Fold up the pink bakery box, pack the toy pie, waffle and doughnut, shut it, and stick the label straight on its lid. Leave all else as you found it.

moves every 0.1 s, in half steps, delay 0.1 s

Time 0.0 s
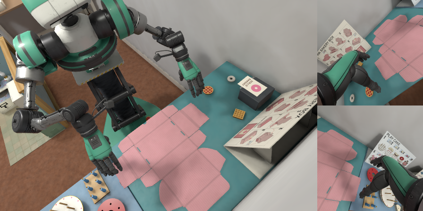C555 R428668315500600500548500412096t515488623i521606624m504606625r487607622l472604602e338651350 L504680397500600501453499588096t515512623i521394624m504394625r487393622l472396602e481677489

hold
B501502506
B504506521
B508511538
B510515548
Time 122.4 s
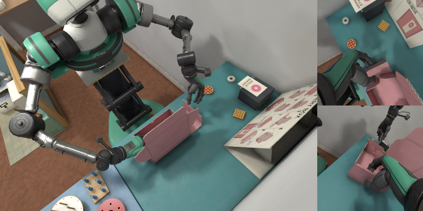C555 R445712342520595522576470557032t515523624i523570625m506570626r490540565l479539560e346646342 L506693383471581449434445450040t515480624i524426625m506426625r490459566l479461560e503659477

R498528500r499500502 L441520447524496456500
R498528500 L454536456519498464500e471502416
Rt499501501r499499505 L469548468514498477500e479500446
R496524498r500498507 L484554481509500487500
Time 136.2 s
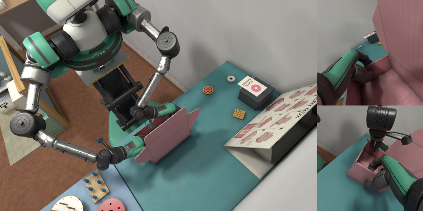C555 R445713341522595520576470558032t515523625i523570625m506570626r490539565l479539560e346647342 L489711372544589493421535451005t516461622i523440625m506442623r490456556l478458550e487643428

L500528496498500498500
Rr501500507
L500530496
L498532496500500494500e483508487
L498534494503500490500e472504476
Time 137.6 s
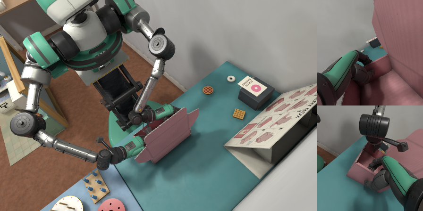C555 R445713341522595520576470558032t515523625i523570625m506570626r490539565l479539560e346647342 L489711372553585499425547453006t517461622i524440625m505442623r489455557l478458551e481640421

Li500499500m500499500
L500534496t500502500i500499499m500499499
Rt500500501 Lt500502500i500499499m500499499r500501499
Rr500500507 Lt500503500i500499499m500498499r500501499
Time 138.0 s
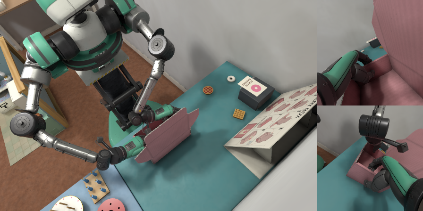C555 R445713341522595520576470558032t516523624i523570625m506570626r490540565l479539560e346647342 L489711371554584500425547453010t517463622i524436626m505439623r489454559l478458551e480640421

Lt499511501i500493500m500490501r500501501l500501503
Lt499513502i499490500m500486502r501503503
Lt499512502i499492500m501490502r501506507l501502506
Li500497500m501497501r502506507l500501503
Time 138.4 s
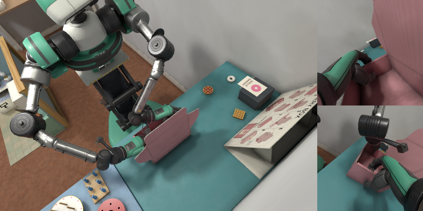C555 R445713341522595520576470558032t515523625i523570625m506570626r490540565l479539560e346647342 L488711371554584500425547453031t516474624i524428625m505428624r489455560l478459553e480640421

Li500501500
Lr501503505l500500502
L506532500i500501500r501503505
L506530500r501504505
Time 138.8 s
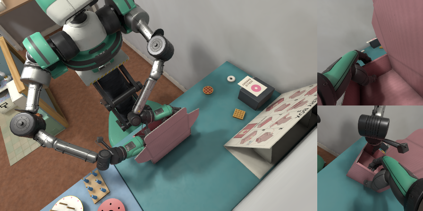C555 R445713341522595520576470558032t515523625i523570625m506570626r490540565l479539560e346647342 L488711371554584500425548453036t515478625i523428625m506427625r490459565l478460557e479640420

L508526501490502505500r501504505l501500502
L512516503483502517500
L514510505478500528500e551480534
L516502505473496534500r500500503
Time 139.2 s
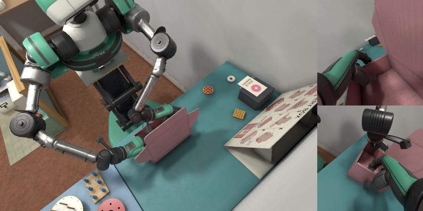C555 R445713341522595520576470558032t515523625i523570625m506570626r490540565l479539560e346647342 L488710371546588495422538451036t515478625i524428625m506428625r491463566l479460559e483639422

L516492505471494537500r499499503
L514482505471492537500
L512466503475492532500r499498500
Rt499501499 L510450501480494528500r500498498l500501500e542468551
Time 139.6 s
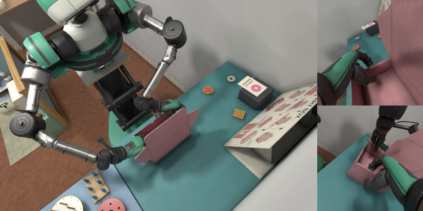C555 R445713341522596520576470558032t515523625i523570625m506570626r490539565l479539560e345647342 L490707372523595479419507442036t515478625i524428625m506428625r490463569l479460559e495634433

L506454500486496519500r500498498
L504478498r500498498
Lr500499499
Lr500499499
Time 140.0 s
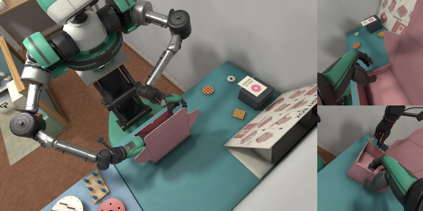C555 R445713341522596520576470558032t515523624i523570625m506570626r490539565l479539560e345647342 L490699373514595471420493440036t515478625i524428625m506428625r490460567l479461559e502629441

Rr500501508
R494516499 L506486501499498506500t500506500i500495500m500495500
R489496493 L515454509491496515500t500511500i500489500m500489500
R489468491504498504500 L535454529495512514500t500516500i500484500m500484500
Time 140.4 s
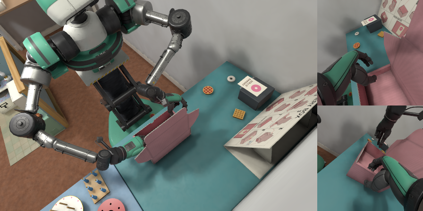C555 R444712341521596520576471558032t515523624i523570625m506570626r490540568l479539560e345646342 L491697373511595469421490440041t515481625i524425625m506425625r490460566l479461559e502629442

R494440495504498502500r500500504e489470493 L557494560506542503500t500515500i500486500m500486500e544476597
R498420500r500500496e489460491 L571524580515564493500e540480617
R500418502r500500495 L575528588517572489500e531486628
R485426491502518506500r500500494 L575522586519572488500e519490635
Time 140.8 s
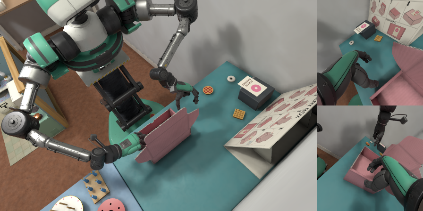C555 R443699340520595522576471558031t515523624i523570625m506570626r490540571l479539560e342641341 L503696386500596473406491468073t515497625i524410625m506409625r490460566l479461559e511624462

R461442471505548512500r500500498 L573520586519570488500e506494642
R444450456507570515500r500500498 L571518584519570488500
R440454457507578515500 L569520585519572488500
R440454457507580517500 L569536585517570489500
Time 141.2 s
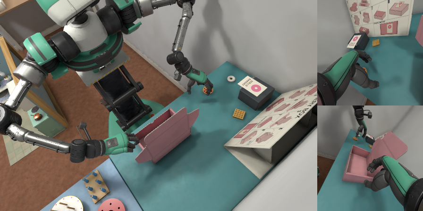C555 R435686333519597517594477524031t515523624i523570625m506570626r490540567l479539560e329632342 L518700405497599488402499520074t515498625i524409625m506409625r490460566l479461559e512623491

R442454457509580517500 L571562584517568489500
R444454454509580517500 L556562566513552491500
R444456454507580517500 L529534532506526496500
R455464462505562514500
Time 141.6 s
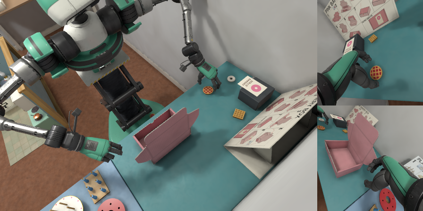C555 R422676323516598512593489466031t515524624i523570625m506570626r490540566l479539560e313624349 L531711421501600499420501559074t515498625i524409625m506409625r490460566l479461559e505626513

R478482480502532506500 L500500500
hold
R502502500500500502500
hold
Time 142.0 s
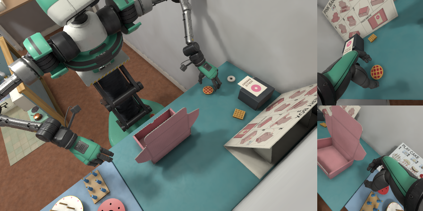C555 R418673319515598510584493447031t515524624i523570625m506570626r490540566l479539560e309623352 L531711421501600499420501560074t515498625i524409625m506409625r490460566l479461559e504626514

hold
hold
R498502502 L498498502
L496498502
hold
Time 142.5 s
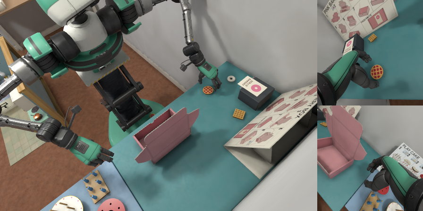C555 R418673320514598511584494447031t515524624i523570625m506570626r490540566l479539560e310623352 L531711421501600499420501560074t515498625i524409625m506409625r490460566l479461559e504626514

hold
L500504500
L502526500
L502550500
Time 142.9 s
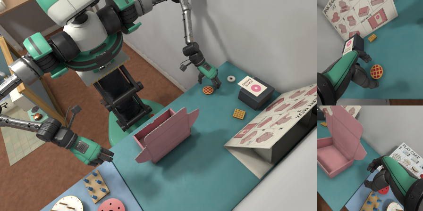C555 R418673320514598511585494447031t515524624i523570625m506570626r490540566l479539560e310623352 L531711421501600499420501560074t515498625i524409625m506409625r490460566l479461559e504626514

R500502500 L502554500
L500540500
L500522500
hold
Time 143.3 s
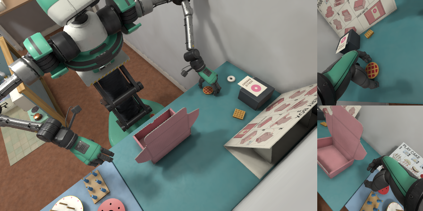C555 R418673320514598511585494447031t515524624i523570625m506570626r490540566l479539560e310623352 L531720421501600499420501560075t514499624i524409625m506409625r490460566l479461559e506628509

Lt501498500
Lt502498500
Li500503500m500503500
L500504504t501492500i500509500m500508500
L500502504t501487500i500512500m500512500
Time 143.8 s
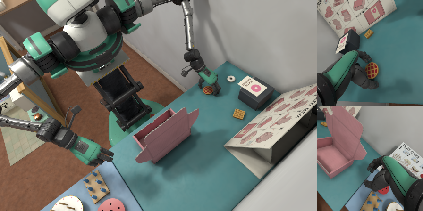C555 R418673320514598511585494447031t515524624i523570625m506570626r490540566l479539560e310623352 L531721421501600499420501560074t514499624i524411625m506409625r490460566l479461559e507628509

L502500502t501487500i500511500m500512500
Lt501487500i500505500m500505500
Lt501495500i500503500m500504500
Lt500499500i500501500m500501500
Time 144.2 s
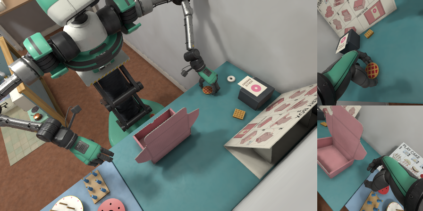C555 R418673320514598511585494447031t515524624i523570625m506570626r490540566l479539560e310623352 L531720421500600499420501560053t515489624i524422625m506421625r490460566l479461559e506628509

Lt501495500i500503500m500503500r500500499
Lt501490499i500505499m500504499r500500497l500500498
Lt501488499i500506499l501500497
Lt501486499i499507499m500505499r500500497
Lm500506499r500500497l501499497
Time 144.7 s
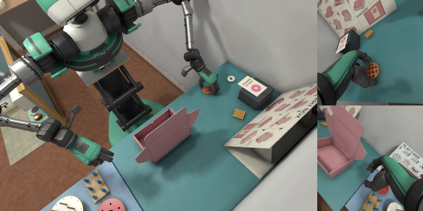C555 R418673320514598511585494447031t515524624i523570625m506570626r490540566l479539560e310623352 L531720421501600499420501560050t515488624i524423625m506423625r490460564l479461558e506628509

Lr500500497
L496494496t501488499m500505499r500500497l500500498
L470462472500504500500t501489500i500505500m500504500r500500497l500500498
L443422442500506500500l500500498
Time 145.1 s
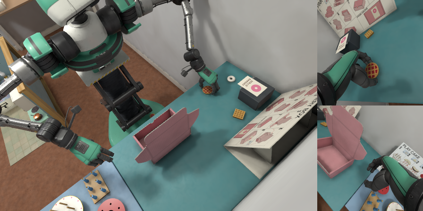C555 R418673320514598511585494447031t515524624i523570625m506570626r490540566l479539560e310623352 L531720421501600499420501560050t515488624i523424625m507424625r490460561l479460555e506628509

L430402428500506498500t500490500r500499497l500499498
L424406426500508500500t500491499
L417426419500510500500m500504499l500499499e522476428
L410448411502510500500r499499499l500499499e524474400
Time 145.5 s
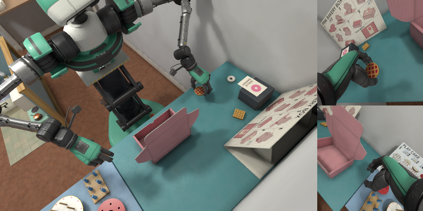C555 R418673320514598511585494447031t515524624i523570625m506570626r490540566l479539560e310623352 L517702407501600499423501564050t515488625i524424626m507423626r491459557l479460552e509625503

L404472406502510500500t501491499i499505499r499498499e518482380
L400490402500510502500e507490369
L400498402500510502500e495496366
L400496402498510500500l500500501e483502371
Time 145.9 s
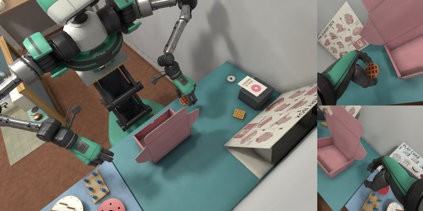C555 R418673320514598511585494447031t515524624i523570625m506570626r490540566l479539560e310623352 L497695387501600500428501569050t515488624i524424625m507423625r490458556l478459551e513621479

L398496404498510500500t501492500r500500501e469502372
L400498404500510500500e458504375
L400498402500510500500i500504500e446508380
L402508406498510500500e439516393
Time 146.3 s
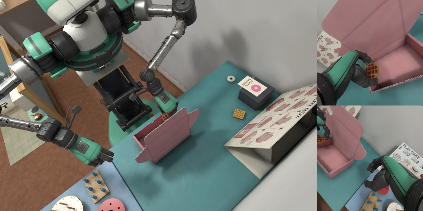C555 R418673320514598511585494447031t515524624i523570625m506570626r490540566l479539560e310623352 L476695365501600500433501574050t515489624i524424625m507424625r490457557l478459552e507621451

L415542419498508500500e438532411
L435574437498508500500e442548431
L465558467e465536463
L491522489
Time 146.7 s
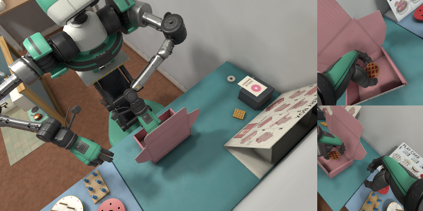C555 R418673320514598511585494447031t515524624i523570625m506570626r490540566l479539560e310623352 L457703347501600500438500578050t515489625i524424626m507424625r490457557l478459552e494628430

hold
L502500504
L500504502
L500532500
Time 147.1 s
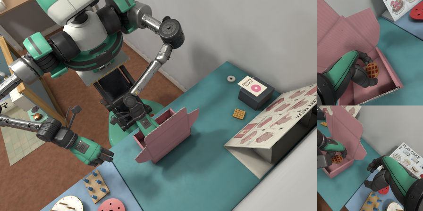C555 R418673320514598511585494447031t515524624i523570625m506570626r490540566l479539560e310623352 L456706346501600499439501579050t515489625i524424626m507424625r490457557l478459552e492629429

L500560500
L502562500
L502548502t499491499m500503499e490522495
L500528502
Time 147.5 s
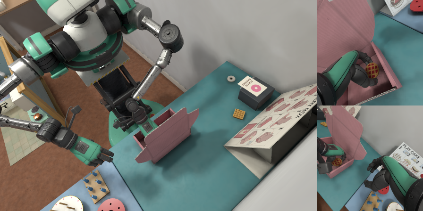C555 R418673320514598511585494447031t515524624i523570625m506570626r490540566l479539560e310623352 L456716346501600499438501579050t515489625i524424626m507424625r490457557l478459552e490635428

L500514502
hold
L500502500
hold
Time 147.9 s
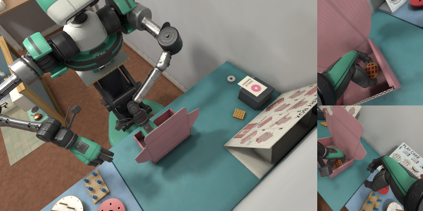C555 R418673320514598511585494447031t515524624i523570625m506570626r490540566l479539560e310623352 L456720346501600499439501579050t514488624i524424626m507423625r490457557l478459552e490637428

Lt502492500
Lt501494500i499503500m500503500
Lt501498500i500501500m500501500
Lt500501500i500499500m500499500
Li500499500m500499500
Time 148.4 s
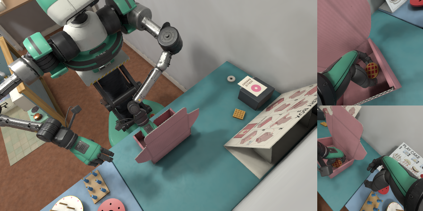C555 R418673320514598511585494447031t515524624i523570625m506570626r490540566l479539560e310623352 L456720346501600499439501579051t514489624i524423626m507422625r490457557l478459552e490637428

Lt500502500i500498500m500498500
Lt500503500i500498500m500498500
Lt500507500i500493500m500493500r500501501l500500501
Lt501510500i500491500m500491500r500500503l501501504
Lt501510500m500494500r500500504l500501503
Lt501507500r500500504l500500503
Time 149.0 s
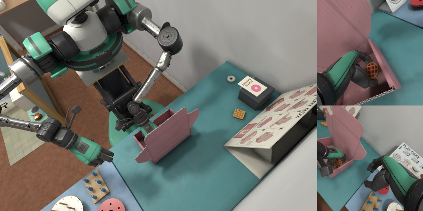C555 R418673320514598511585494447031t515524624i523570625m506570626r490540566l479539560e310623352 L456720346501600499438501579063t514493624i524416626m507415625r490458559l478459553e490637428

Lt501504500i500500499m499499500r500500503l500501504
L500498500t501498500i500498499m499500500r500502505l501501504
L500494500t500491501i499500500m500502500r500502502l501501502
L500482500t500489501i499501501m500504500r500501498l501500498
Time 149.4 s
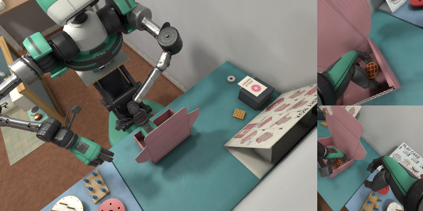C555 R418673320514598511585494447031t515524624i523570625m506570626r490540566l479539560e310623352 L456720346501600499439501579072t515499624i524412625m506413625r490458564l478461558e489637428

L500466500t500491500i500503500r500500497
L500446500t500501500i500501500m500498500r500500502l500500501
L506428505t500504499r500500502l500500502e517460509
L528416528r500500502e537446531
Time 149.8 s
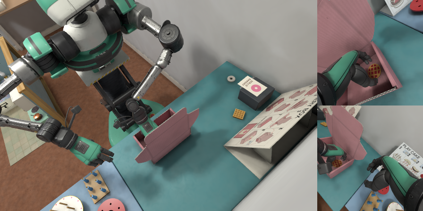C555 R418673320514598511585494447031t515524624i523570625m506570626r490540566l479539560e310623352 L456713346501600499438501579059t515489625i524414626m506416625r490460563l479461557e491634429

L557416554500498500500r500500501l500500501e557446563
L580438570500494502500e563460585
L597466578502492502500r500500501e560474597
L605488582502492500500e553484604
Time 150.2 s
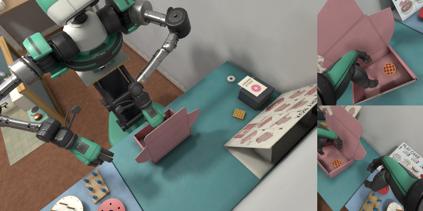C555 R418673320514598511585494447031t515524624i523570625m506570626r490540566l479539560e310623352 L467697356501600498437502578066t515494624i523413626m506413625r490460565l478461559e502623441

L607498581502490500500e545492613
R500498500 L607500579502490500500e533494612
L609502579502490500500e523496610
L612502571500488500500e512500599
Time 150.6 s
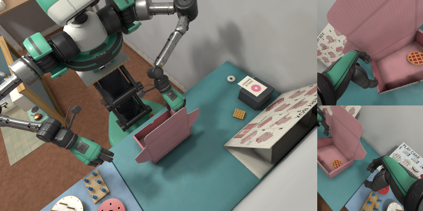C555 R418673320514598511585494447031t515524624i523570625m506570626r490540566l479539560e310623352 L489695373501600499432501573066t515494624i523413626m506413625r490460566l478461559e511621464

L617504557500486500500e505504582
L625504532500484500500e500502550
L629508511502482500500e500502520
L632508497502480498500e500502498
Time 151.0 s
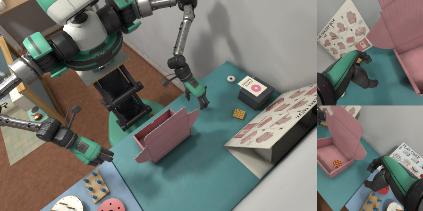C555 R418673320514598511585494447031t515524624i523570625m506570626r490540566l479539560e310623352 L514696385500600499425501566066t515494624i523413626m506413625r490460566l478461559e513621482

L632510491500480498500e501504482
L629516487500480498500e501510464
L625528484500482500500e500518450
L612550475498486498500e495526434
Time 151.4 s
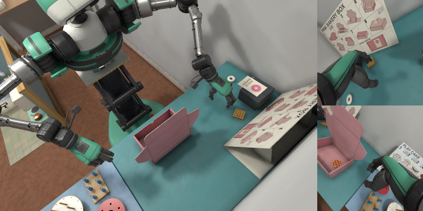C555 R418673320514598511585494447031t515524624i523570625m506570626r490540566l479539560e310623352 L543699384501600500416500554066t515494624i523413626m506413625r490460566l478461559e513622479

L594566472498490498500
L554548479500494498500
hold
hold
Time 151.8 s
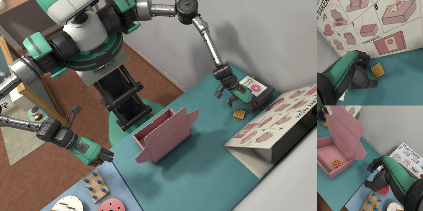C555 R418673320514598511584494447031t515524624i523570625m506570626r490540566l479539560e310623352 L562710380500600500412500548066t515494624i523413626m506413625r490460566l478461559e511628465

hold
hold
hold
L502532498500498500500
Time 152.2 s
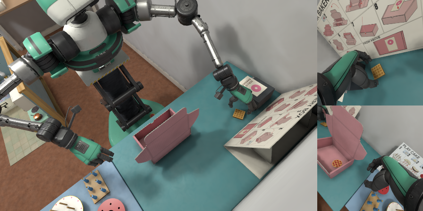C555 R418673320514598511585494447031t515524624i523570625m506570626r490540566l479539560e310623352 L562710380501600500412501547066t515494624i523413626m506413625r490460566l478461559e511629465

L504562498500496500500
L502560498
L500538498
L500518500
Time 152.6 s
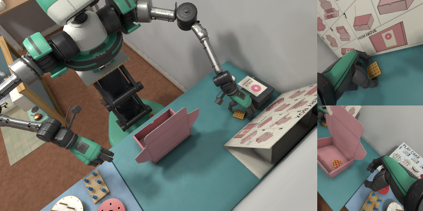C555 R418673320514598511585494447031t515524624i523570625m506570626r490540566l479539560e310623352 L563719379501600500411500546066t515494624i523413626m506413625r490460566l478461559e510634461

hold
hold
Lt500500501
Lt500496501i500502500m500503500
L498506502t500490500i500507499m500508500
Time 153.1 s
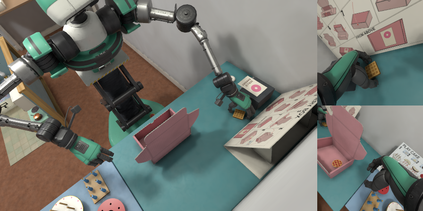C555 R418673320514598511585494447031t515524624i523570625m506570626r490540566l479539560e310623352 L563720379501600500411501546066t515494624i523413626m506413625r490460566l478461559e509635461

L498504502t500488500i500511500m500512500
Li500511500m500511500
Lt500491500i500505500m500505500
Lt500496500i500503500m500502500
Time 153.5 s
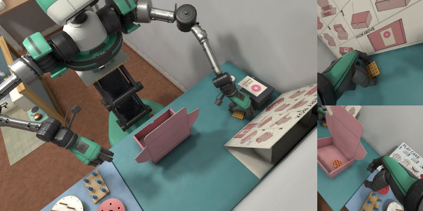C555 R418673320514598511585494447031t515524624i523570625m506570626r490540566l479539560e310623352 L563720379500600500411500546049t515488624i523423625m506424625r490460566l478461560e509635461

Lm500501500
Lt501497500i500502500m500502500
Lt501492499i500504499m500504499r500500498l501500498
Lt501488499i500505499m500505499r500500497
Ll501500497
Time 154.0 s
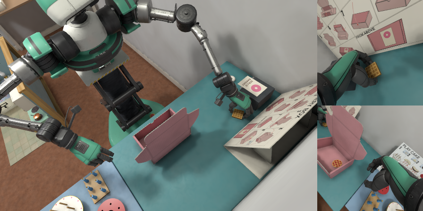C555 R418673320514598511585494447031t515524624i523570625m506570626r490540566l479539560e310623352 L563720379500600500411500546046t515487625i523426625m506426625r490460566l478461559e509635461

Lt501487499i500505500m500505499r500500497
Lr500500497l501500497
L500496500
L490452503t501488499r500500497l500500498e510468523
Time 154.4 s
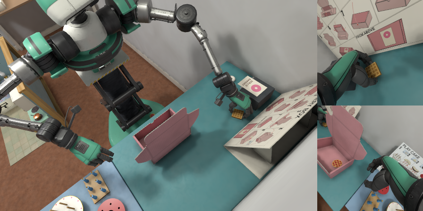C555 R418673320514598511585494447031t515524624i523570625m506570626r490540566l479539560e310623352 L563720379500600500411500546044t515486625i524427626m507428625r490460561l479461555e509635461

L475404508t501489499l500500498e516442549
L439396515500506500500t501490499r500499497l500500498e515442565
L405420520500512500500l500499498e510456571
L384448524500518500500t500491499m500504499e506470568
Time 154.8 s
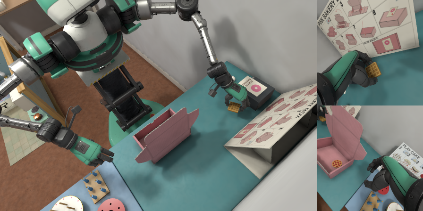C555 R418673320514598511585494447031t515524624i523570625m506570626r490540566l479539560e310623352 L554703381501600500412501548044t515486625i524427626m507427625r490460558l479461553e512626470

L374468524500520502500r499499499l500499499e503482556
L370478525502520502500i499504499l500499499
L369480523502520502500
L370480507500520502500
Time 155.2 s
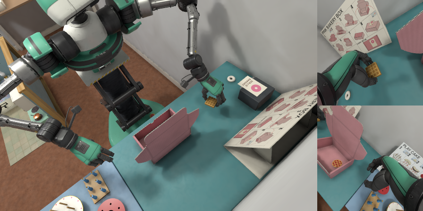C555 R418673320514598511585494447031t515524624i523570625m506570626r490540566l479539560e310623352 L527697386502600499420502560044t515486625i524427626m507427625r490459557l478459552e513621482

L370482487500518502500t501491499r500499500e500490474
L376490458502516502500e501488438
L386496435502514502500l500500501e494494406
L391500423502514502500e485498391
